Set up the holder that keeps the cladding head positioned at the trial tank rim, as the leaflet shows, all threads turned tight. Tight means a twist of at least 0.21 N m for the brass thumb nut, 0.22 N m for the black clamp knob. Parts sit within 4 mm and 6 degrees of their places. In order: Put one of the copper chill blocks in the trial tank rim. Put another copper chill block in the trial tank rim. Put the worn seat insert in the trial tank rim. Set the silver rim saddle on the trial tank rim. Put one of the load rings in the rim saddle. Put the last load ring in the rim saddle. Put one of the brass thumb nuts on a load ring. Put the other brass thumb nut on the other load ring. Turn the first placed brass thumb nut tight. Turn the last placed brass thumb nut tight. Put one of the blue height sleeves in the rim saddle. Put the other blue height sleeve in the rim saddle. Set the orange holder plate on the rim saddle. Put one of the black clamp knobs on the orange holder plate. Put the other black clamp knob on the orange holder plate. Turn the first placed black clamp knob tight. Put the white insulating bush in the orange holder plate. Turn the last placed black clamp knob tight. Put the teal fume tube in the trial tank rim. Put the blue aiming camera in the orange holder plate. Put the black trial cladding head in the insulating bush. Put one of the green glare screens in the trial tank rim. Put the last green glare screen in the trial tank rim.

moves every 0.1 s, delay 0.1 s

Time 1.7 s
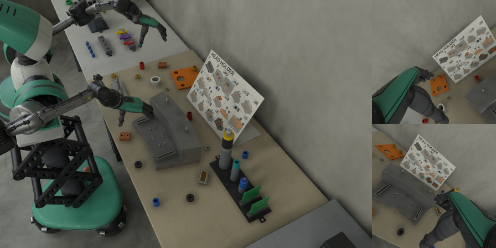C548 R452715455500600500590500544096t515488623i521606624m504606625r487607622l472604602e366665389 L465692550500600500410500457096t515512623i521394624m504394625r487393622l472396602e382678590

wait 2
Ri501500500r500489501l500498501
Ri502500500m501500500r500458494l502476507
Ri502500500m502500500r502437467l506446496
Rm502500500r503449447l507439468
Rr502477457l505461455
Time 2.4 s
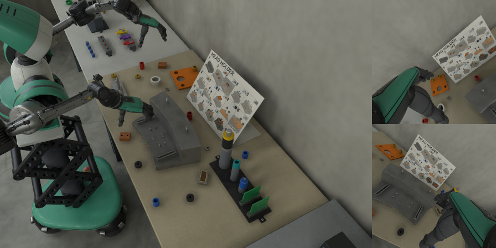C548 R452715455500600500590500544096t515488623i523605624m505606625r488550602l476562606e366665389 L465692550500600500410500457096t515512623i521394624m504394625r487393622l472396602e382678590

Rl501489465
Rr500500496l500500486
Rr500500498l501500497
R500501501r500500498l501500498
